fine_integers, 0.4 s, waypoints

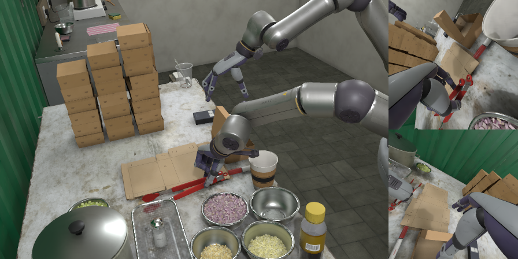R 627 -212 249, 0 0 -100, 100 0 0, 106, tips 16 -12 136, 28 115 137, 6 116 138, -18 116 134. L 701 3 67, 34 16 -93, -31 95 5, 3, tips 16 -31 137, 24 -69 138, 5 -32 87, -11 -28 77. Camera 604 888 777, 11 -85 -51, -99 -8 -9
62663,-21195,24949,-22209,-22214,-1,10560,1639,-1215,13572,2838,11469,13733,550,11575,13786,-1762,11578,13387,70099,336,6747,-4294,27340,1479,284,1592,-3146,13666,2407,-6930,13770,550,-3231,8711,-1092,-2837,7678

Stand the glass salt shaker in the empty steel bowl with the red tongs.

62661,-21190,24965,-22213,-22221,-1,10560,1639,-1213,13573,2838,11469,13733,550,11575,13786,-1762,11577,13388,71947,1020,13353,-4130,26358,1299,0,1721,-3946,13484,2314,-6166,13541,550,-3136,8032,-1094,-2799,7046
